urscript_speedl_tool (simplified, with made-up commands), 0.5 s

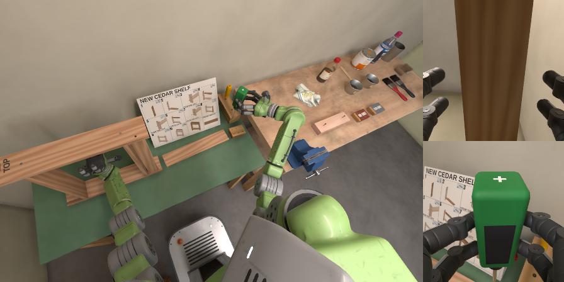R 216 712 563, -77 34 54, 58 0 82, 34, tips 18 -21 144, 18 30 147, -18 29 147, -18 -22 143. L -373 671 252, 1 -100 1, -42 0 91, 105, tips 18 60 147, 18 -60 147, -18 -60 147, -18 60 147. Base. Camera 1035, 10 90 43, 99 -11 0

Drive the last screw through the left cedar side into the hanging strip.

right: speedl(in_tool([-0.184, 0.115, -0.029, -0.35, 0.01, 0.05]), a=5)
right: rq_move(216)
right: set_thumb([0.000, 0.000, 0.000])
right: set_index([0.000, 0.000, 0.000])
right: set_middle([0.000, 0.000, 0.000])
right: set_ring([0.000, 0.000, 0.000])
left: speedl(in_tool([0.001, 0.000, 0.000, 0.00, 0.00, 0.00]), a=5)
left: rq_move(44)
left: set_thumb([0.000, 0.000, 0.000])
left: set_index([0.000, 0.000, 0.000])
left: set_middle([0.000, 0.000, 0.000])
left: set_ring([0.000, 0.000, 0.000])
set_base([0.000, 0.000, 0.000])
